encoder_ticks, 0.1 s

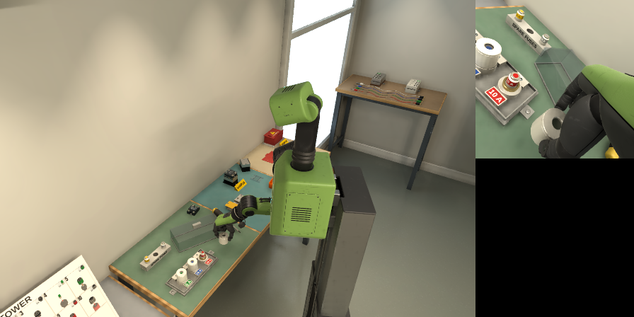R joints -31 19 131 -65 28, 316 -237 93, 0 0 -100, 98 -22 0, 22, tips 15 20 124, 15 70 125, 7 44 65, -10 41 57. Torso joints 874. Base. Camera 159 895 1219, 8 -84 -53, -99 -10 2
1699,2266,3535,1309,2365,22,15,20,124,15,70,125,7,44,65,-10,41,57,874,0,0,2048

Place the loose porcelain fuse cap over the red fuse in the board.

1782,2185,3527,1243,2250,7,17,42,119,18,50,119,7,44,63,-10,42,57,874,0,0,2048
